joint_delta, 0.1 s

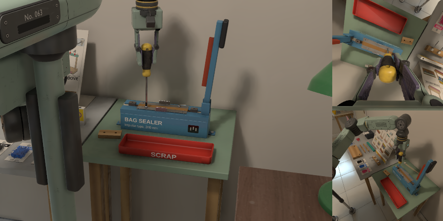R joints -43 112 78 92 68 100 99, 732 -61 243, 1 0 -100, -47 88 -1, 30. Torso joints 611. Base. Camera -449 -498 642, 87 27 -41, 31 -95 3

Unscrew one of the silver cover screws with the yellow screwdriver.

R501522526497482479218470
